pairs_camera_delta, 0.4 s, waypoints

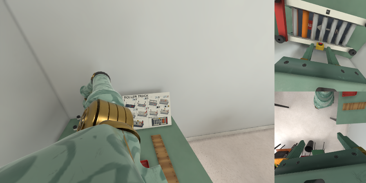R 377 144 -70, 0 85 53, -31 -50 81, 110. L -375 173 795, 0 85 53, -96 14 -23, 42. Base. Head 72 32. Camera 1501, 0 -85 -53

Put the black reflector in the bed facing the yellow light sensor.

R: position x=+1 y=+1 z=-1 rotation rx=+0.0 ry=+0.0 rz=+0.0 | L: position x=+2 y=+41 z=-82 rotation rx=-0.4 ry=+1.3 rz=+0.9 | base forward=+0 left=+0 turn_left=+0.0 | head pan=-0.1 tilt=+0.0
